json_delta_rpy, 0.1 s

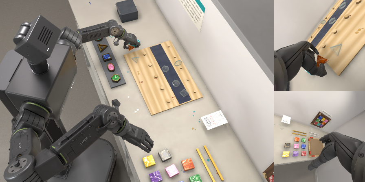R 473 -165 449, 0 0 -100, 100 0 0, 81, tips 13 -10 103, 18 89 104, 3 90 105, -11 90 102, -24 88 86. L 253 562 50, 0 0 -100, -94 -35 0, 23, tips 13 -15 91, 14 -62 92, 6 -38 54, -8 -35 48, -18 -35 44. Base. Camera 598 -602 1531, -14 51 -85, 97 24 -2

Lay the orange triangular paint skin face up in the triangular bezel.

{"left": {"position": {"x": -21.1, "y": -1.8, "z": -0.7}, "rotation": {"roll": 0.0, "pitch": 0.0, "yaw": 1.6}, "grip": 0.09}}
